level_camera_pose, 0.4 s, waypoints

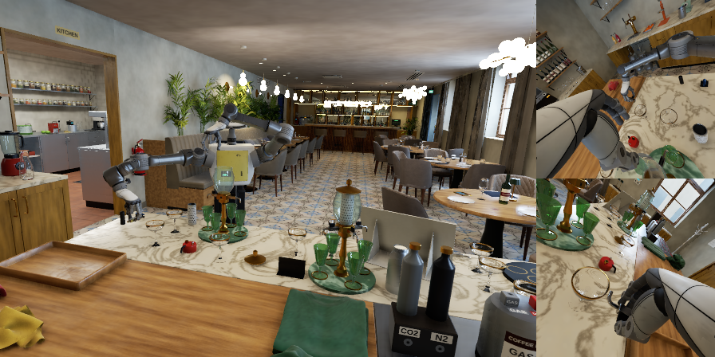R -653 537 1513, 0 100 -1, 91 0 -42, 26, tips 15 27 134, 26 69 136, 6 71 135, -11 47 60. L -307 209 1769, 0 100 0, 80 0 59, 60, tips 12 -13 134, 25 -91 136, 7 -88 135, -11 -43 71. Base. Camera 702, 1 21 98, 100 -3 0
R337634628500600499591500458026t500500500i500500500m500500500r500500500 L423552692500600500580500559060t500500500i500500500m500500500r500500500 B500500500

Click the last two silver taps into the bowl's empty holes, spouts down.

R337609628500600499586500449011t502527491i498485495m499488495 L445551689500600500577500564049t500492499i500508499m500505499
